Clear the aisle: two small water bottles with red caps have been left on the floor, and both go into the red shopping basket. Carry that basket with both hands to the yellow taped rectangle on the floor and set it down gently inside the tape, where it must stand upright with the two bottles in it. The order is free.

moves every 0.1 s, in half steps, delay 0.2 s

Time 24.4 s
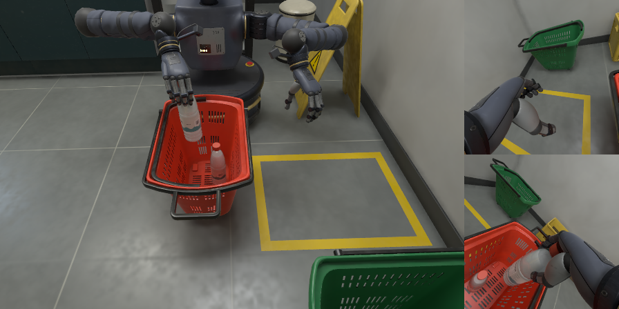C546 R463625429506598483533482407046t515515624i522576626m504577625r488570622l472572609e377588491 L554635428484597481436505577078t515500624i521407625m504407625r488406622l472405607e600611514

R500596500e496542488
R500598500e498546487
R499598502e501550487
R499596502e503548488
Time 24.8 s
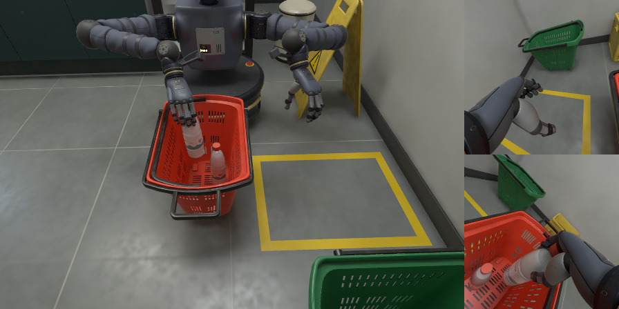C546 R464647429506598484533483407046t515515624i522576626m504577625r488570622l472572609e377598488 L554635428484597481436505577078t515500624i521407625m504407625r488406622l472405607e600611514

R501596503e502550489
R502598501e510554487
R500598500e505556491
R500596500e508558491
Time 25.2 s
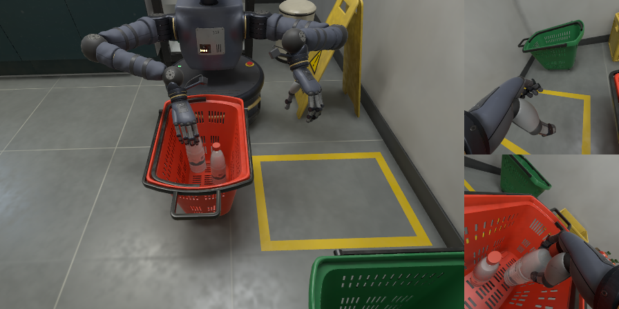C546 R464670429506598484533483407046t515515624i522576626m504577625r488570622l472572609e377609486 L554635428484597481436505577078t515500624i521407625m504407625r488406622l472405607e600611514

R499594502e508554495
R499578502
R500562500
R500544500
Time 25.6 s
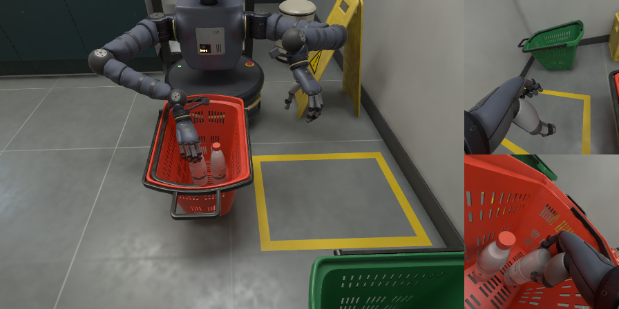C546 R464691429506598484533483407046t515515625i522576626m504577625r488570622l472572609e379622484 L554635428484597481436505577078t515500624i521407625m504407625r488406622l472405607e600611514

R500528500
R500510500
hold
hold
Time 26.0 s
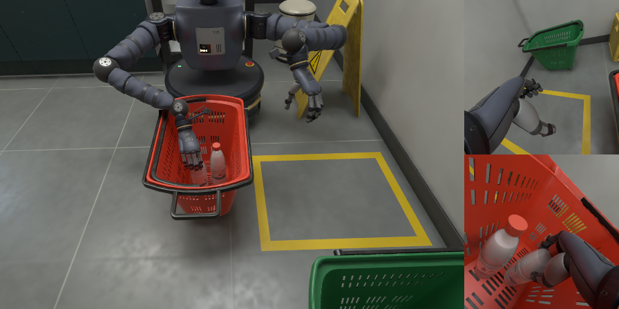C546 R464698429506598484533482407046t515515624i522576626m504577625r488570622l472572609e380627484 L554635428484597481437505577078t515500624i521407625m504407625r488406622l472405607e600611514

R500498500t501516497i499490498m500493498
R500496500t500499500i500499500m500499500
Rt500499500i500502500m500502500r500502500l500502500
R499492502t500499500i500503500m500503500r500503500l500503500
R499472502t500498500i500504500m500504500r500505500l500505500
R499450502t500493500i500507500m500507500r500512500l500512500e497462498
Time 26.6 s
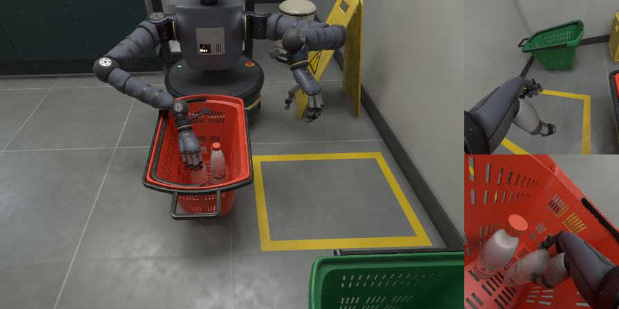C546 R464698429506598483533482407050t515512625i522577626m504578626r488570622l472572609e380627484 L554635428484597481436505577078t515500624i521407625m504407625r488406622l472405607e600611514

R500422500t500487500i500515500m500515500r500519500l501516500
R500402500i500512500m500512500l501514499
R500392500r500511500e489436507
R499390502t500498500l500505498e489432510
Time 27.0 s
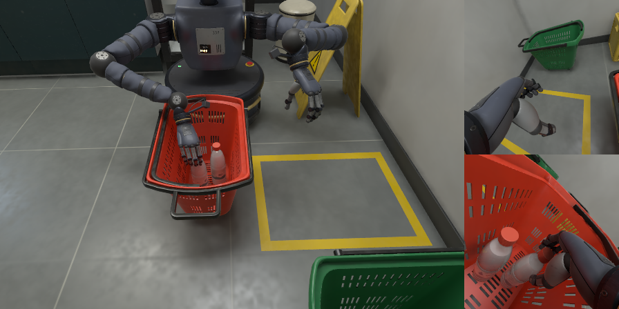C546 R464684429506598483533482407072t515503625i522590626m504590626r488587622l472588609e378617485 L554635428484597481436505577078t515500624i521407625m504407625r488406622l472405607e600611514

R495392501500498500500i499500500e486436515
R488396504497494501500t500501500e478448522
R468408511492484498500e449462542
R448428517486474496500e426478561 L497500501500498500500
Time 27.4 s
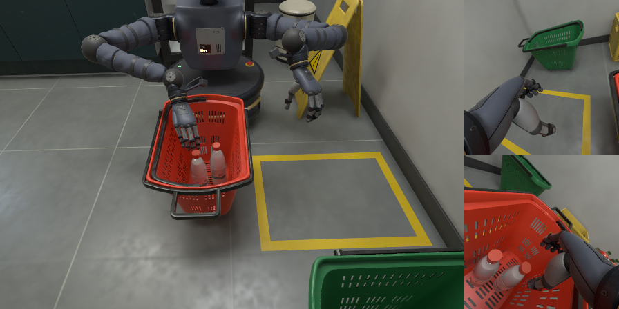C546 R463660429506598483534482408079t515499625i521594626m504594625r488594622l473592608e375603488 L554635428484597481437505577078t515500624i521407625m504407625r488406622l472405607e600611514

R439454520484468495500 L487504499499490502500
R437474520484468495500 L474510496497484505500
R435490519484468495500 L462518493496476507500
R437496520484468495500 L453520493495470509500
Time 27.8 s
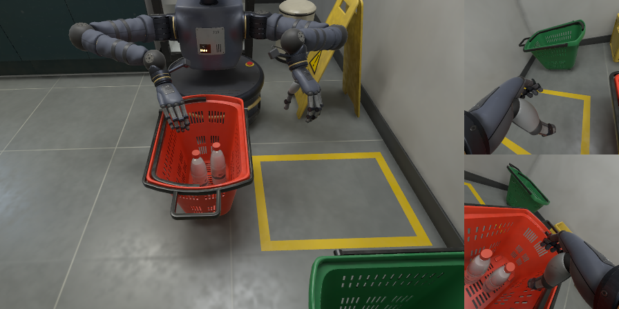C546 R454647432512596476549473417078t515500625i521594626m504594625r488594622l473592608e362601498 L553636428484597480434505575078t515500624i521407625m504407625r488406622l472405607e599611513

R438498521484468495500 L449522492494468510500
R441500521484470495500 L450520493494468510500
R444500515486472496500 L453520493494470510500
R447500515486472496500 L454520491494472510500
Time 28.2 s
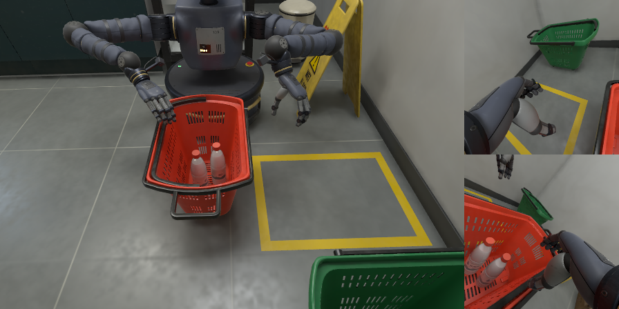C546 R438645437524591467567460438078t515500625i521594626m504594625r488594622l473592608e346607518 L542640426483594471418502557078t515500624i521407625m504407625r488406622l472405607e590614502

R451500515486470496500e476548544 L453518493495472509500
R452506518483468497500e482550538 L449520492494470510500
R456510518483468497500 L447522491492468509500e445510460
R465512516483466494500e495518516 L447524491494466510500e441510462
